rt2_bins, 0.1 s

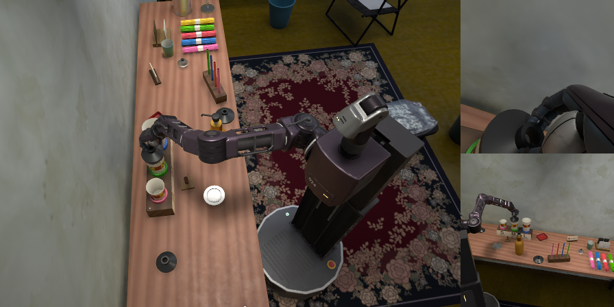R 476 -562 1047, 3 1 -100, 62 -78 1, 24, tips 13 18 105, 20 55 105, 6 56 105, -9 36 47, -18 35 43. Base. Camera 631 205 2160, -31 -43 -85, -81 59 -1

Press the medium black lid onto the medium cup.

0 128 128 124 128 127 128 227 128 128 128 128 128 128 128 128 128 128 128 128 128 128 128 128 128 128
